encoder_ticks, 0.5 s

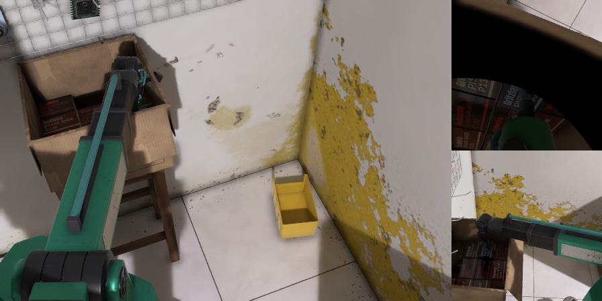R joints -24 79 89 100 0 -79 34, 651 265 826, 0 0 -100, -17 -99 0, 0. Torso joints 643. Camera -177 -408 2026, 55 25 -80, 41 -91 -1
1778,2945,89,100,2049,1151,2430,0,643

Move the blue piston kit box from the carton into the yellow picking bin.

1777,3025,84,94,2049,1070,2430,0,643
